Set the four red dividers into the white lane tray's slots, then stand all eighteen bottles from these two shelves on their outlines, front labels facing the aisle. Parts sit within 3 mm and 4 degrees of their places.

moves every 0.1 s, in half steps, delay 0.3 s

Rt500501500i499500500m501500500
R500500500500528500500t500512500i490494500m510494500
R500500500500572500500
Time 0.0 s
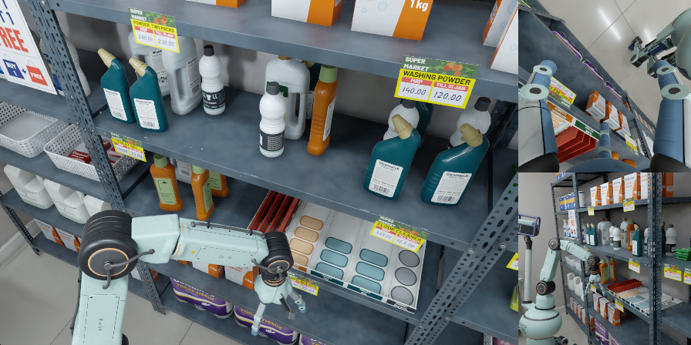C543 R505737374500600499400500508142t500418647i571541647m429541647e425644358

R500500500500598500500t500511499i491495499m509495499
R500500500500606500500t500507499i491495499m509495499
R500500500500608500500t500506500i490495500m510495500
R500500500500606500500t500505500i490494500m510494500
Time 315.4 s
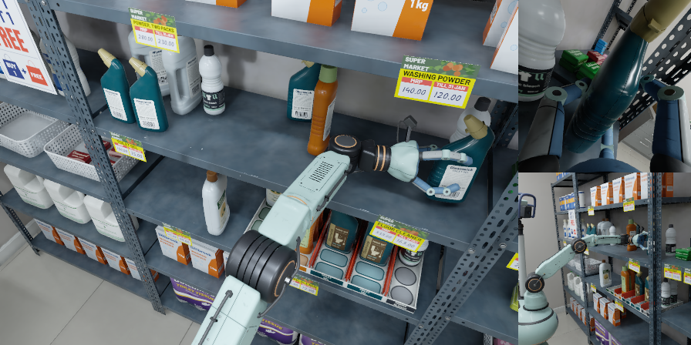C543 R607638408599499485485499401065t500470651i538525646m464527647e497642346

R434498513500464500500
R434498515500464500500
R436498517500464502500
R436496517500464502500m509486498
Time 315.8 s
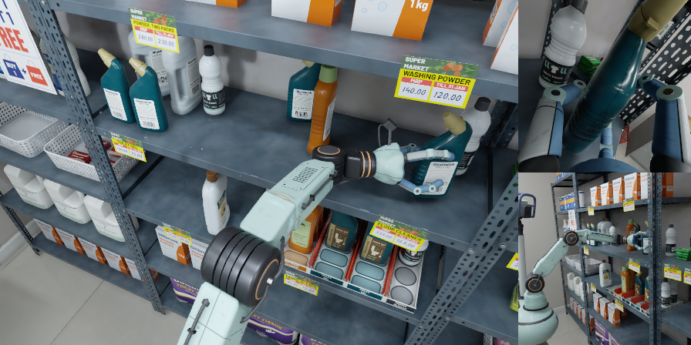C543 R596638411600499507507498400064t500468651i538524646m464526646e489627336

R436496517500464500500
R436496517500462500500
R438496517500462502500
R438494519500462502500
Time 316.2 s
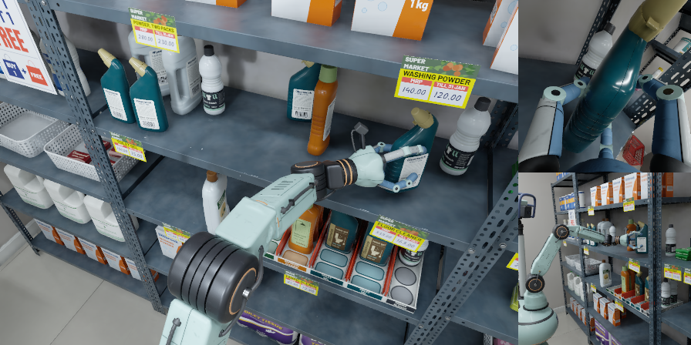C543 R581638416594499534534498406064t500468651i538524646m464526646e480615325

R438494519500464500500
R438494519500464500500
R437494521502462500500
R437494521502462500500
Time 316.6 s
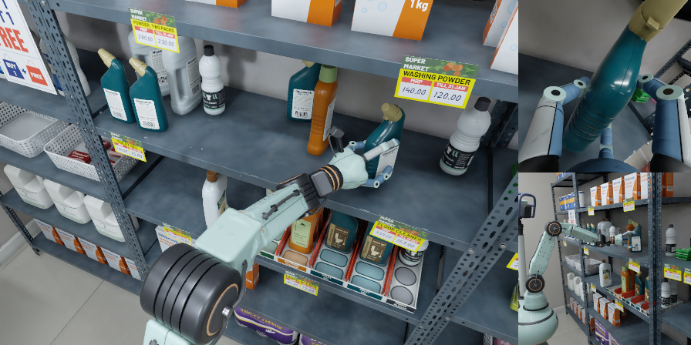C543 R566638421580500559559498420064t500468651i538524646m464526647e474609315

R439494522500462500500
R439492522500462498500
R439492522500462498500
R437492523502462500500
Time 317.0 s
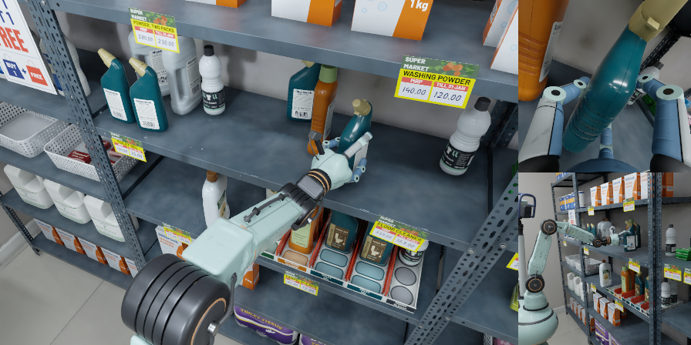C543 R551638426561501579579498439064t500468651i538524646m464526647e471606309

R439492525502462500500
R438494529500462500500
R440494534500462500500
R440494538502460498500
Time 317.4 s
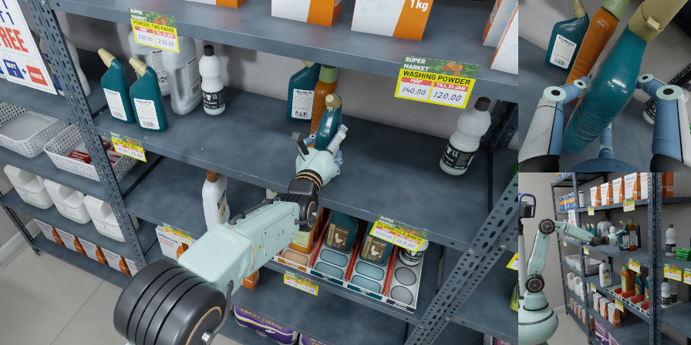C543 R536638431537501593593497463064t500468651i538524646m464526647e470605306

R443496542502460498500
R445496544502460500500
R445496544502462500500
R445496546502462500500
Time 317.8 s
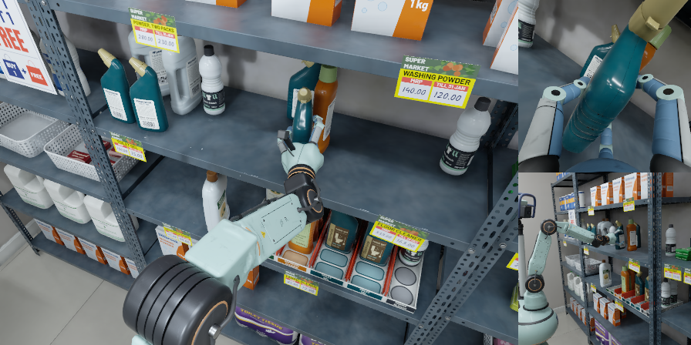C543 R522638439509502600600496491064t500468651i538524646m464526647e472606308

R444496548502460500500
R445498546502460500500
R445498546500462500500
R445496546502464500500
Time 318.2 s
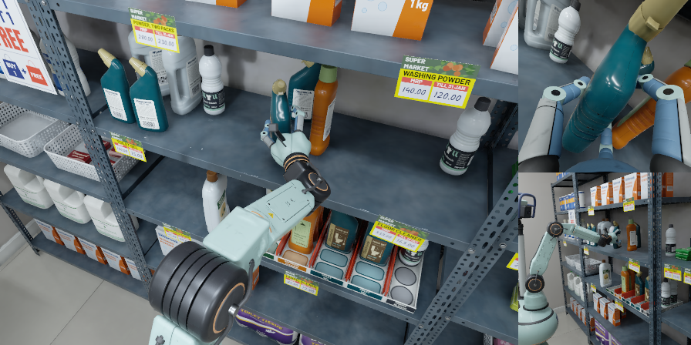C543 R509638449481502598598497519064t500468651i538524646m464526647e476610316

R445498544502462500500
R449500541502464500500
R460502532502472500500
R472506521500482500500
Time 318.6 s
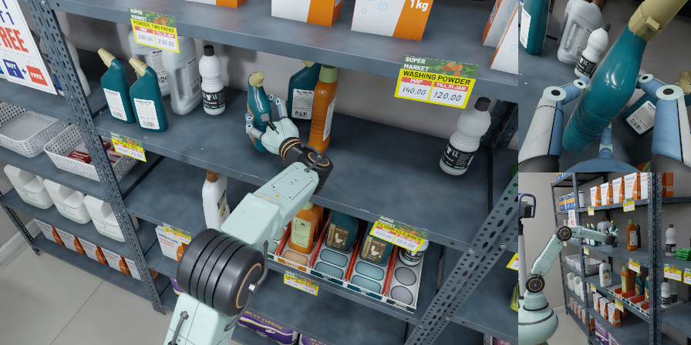C543 R496639459454502589589497546064t500468651i538524646m464526647e482618328

R487512511500492500500
R496518502
R500520498
R500520498
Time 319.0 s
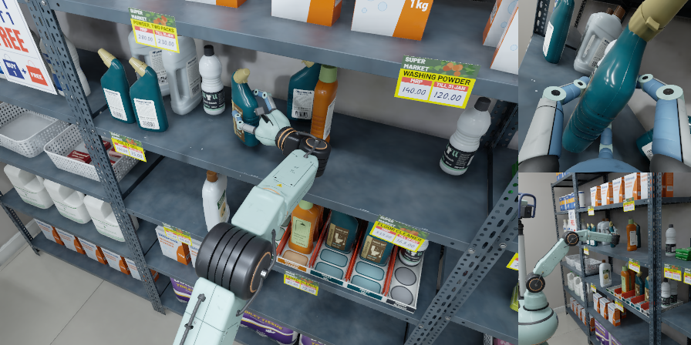C543 R488640465438503579578497562064t500468651i538524646m464526647e486629340

R500512500
hold
hold
hold
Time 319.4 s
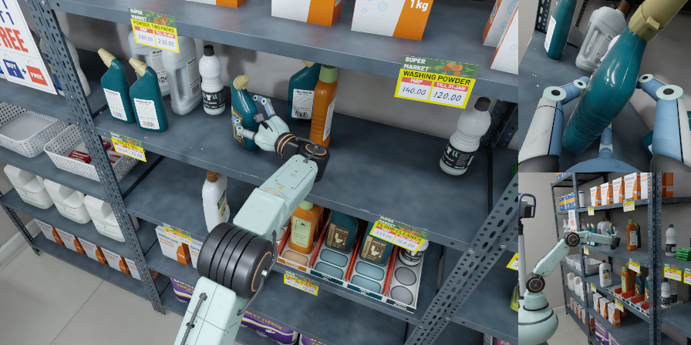C543 R488645465438502578578497562064t500468651i538524646m464526647e486630341

hold
hold
hold
Rt500484499i517510500m482510500
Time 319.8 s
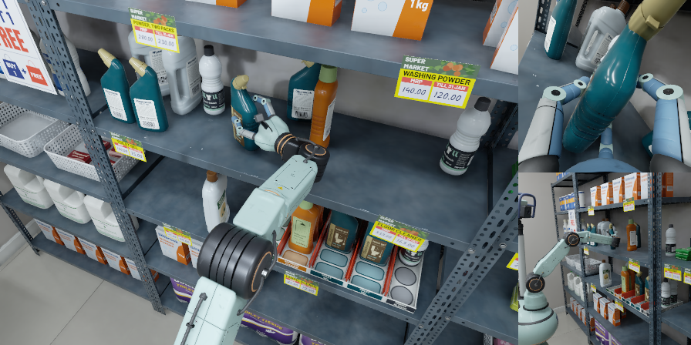C543 R488645465438502578578497562064t500468651i538524646m465526647e486630341

Rt500478499i520512499m480511499
Rt500478499i520512499m480511499
R500500500t500477497i514509497m488507498
Rt500489497i501500500m499499500
